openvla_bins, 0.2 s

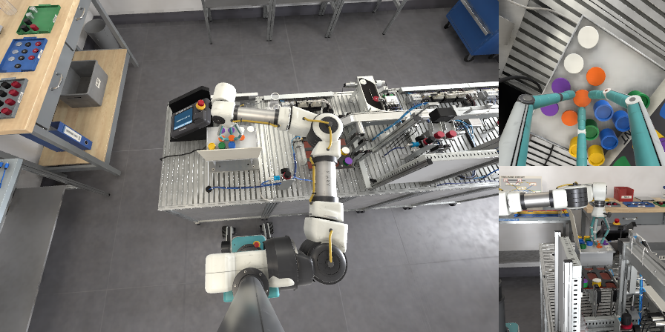R -90 -146 993, 0 36 93, 7 93 -36, 28, tips 0 -21 200, 17 10 200, -18 10 200. Camera 978, 0 -36 -93

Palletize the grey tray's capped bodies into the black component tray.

128 128 128 128 128 128 41 128 129 128 128 128 128 129 128 128
